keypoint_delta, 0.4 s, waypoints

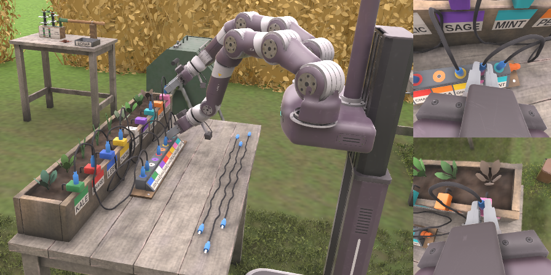R -144 550 1828, -75 66 -8, -10 0 100, 12. L -104 638 1517, -65 68 36, 49 0 87, 12. Base. Camera 716, 2 39 92, 100 -5 0

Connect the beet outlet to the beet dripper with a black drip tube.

R499516499505505504506505493 L499505499499502495504502503 B500500500
